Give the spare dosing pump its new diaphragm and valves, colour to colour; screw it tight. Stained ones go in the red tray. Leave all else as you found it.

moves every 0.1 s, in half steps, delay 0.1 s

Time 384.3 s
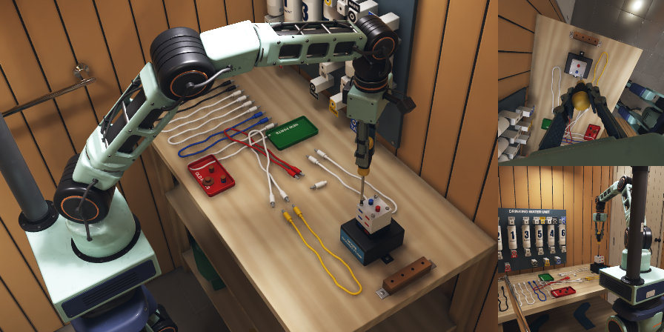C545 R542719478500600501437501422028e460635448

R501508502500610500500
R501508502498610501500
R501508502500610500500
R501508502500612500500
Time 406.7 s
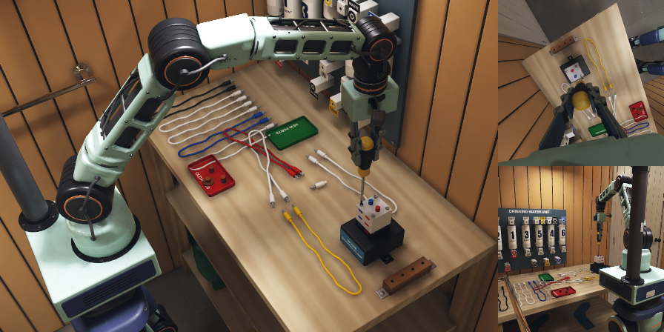C545 R541720477500600500401500489028e458634453

R501506502500612500500
R501506502500614500500
R501506502500612500500
R503506501500612500500
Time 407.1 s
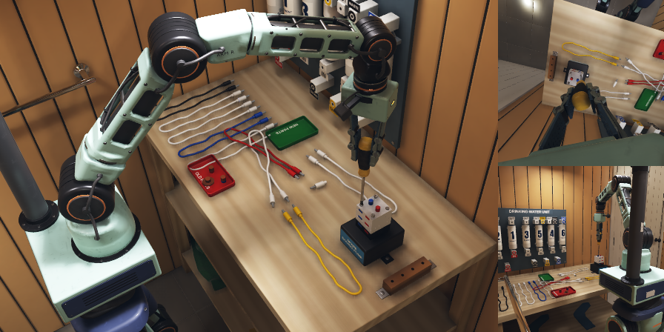C545 R541720477500600500425500566028e457633458

R503506501500614500500
R501506502500614500500
R501506502500614500500
R501506502500612500500
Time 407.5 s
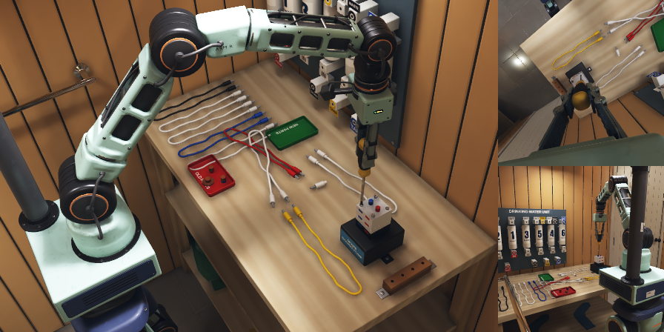C545 R541720477500600500499500600028e456634462

R503506501500612500500
R501506502500612500500
R501506502499614498500
R501506502499612498500
